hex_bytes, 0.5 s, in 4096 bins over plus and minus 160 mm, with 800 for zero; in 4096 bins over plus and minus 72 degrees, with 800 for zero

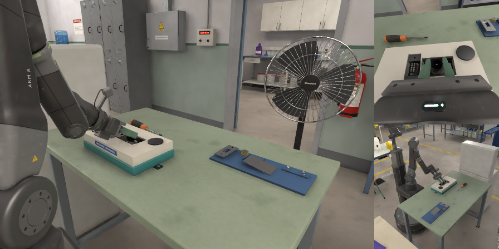R -188 292 733, 55 56 62, 75 0 -66, 29. Base. Camera 371, 0 33 94, 100 -1 0

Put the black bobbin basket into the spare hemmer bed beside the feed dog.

75B7FA8748067F380BD1F800800800
